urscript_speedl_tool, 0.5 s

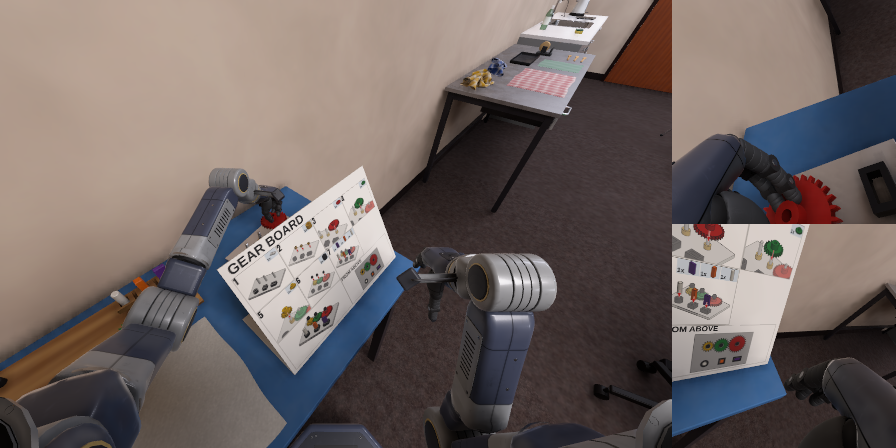R 183 467 272, 0 100 0, 0 0 100, 96, tips 15 -12 123, 21 106 124, 4 106 125, -13 107 122, -28 104 102. L -198 562 582, 0 100 0, -26 0 -96, 16, tips 16 -30 124, 24 -60 125, 6 -62 126, -10 -43 56, -22 -41 51. Base. Head 0 46. Camera 1477, 0 72 70, 100 0 0

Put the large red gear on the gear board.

speedl(in_tool([0.000, 0.000, 0.000, 0.00, 0.00, 0.00]), a=5) # right
rq_move(0) # right
set_thumb([0.000, 0.000, 0.000]) # right
set_index([0.000, 0.000, 0.000]) # right
set_middle([0.000, 0.000, 0.000]) # right
set_ring([0.000, 0.000, 0.000]) # right
set_little([0.000, 0.000, 0.000]) # right
speedl(in_tool([0.000, -0.001, 0.028, 0.00, 0.00, 0.00]), a=5) # left
rq_move(253) # left
set_thumb([0.000, 0.000, 0.000]) # left
set_index([0.000, 0.000, 0.000]) # left
set_middle([0.000, 0.000, 0.000]) # left
set_ring([0.000, 0.000, 0.000]) # left
set_little([0.000, 0.000, 0.000]) # left
set_base([0.000, 0.000, 0.000])
set_head([0.00, 0.00])
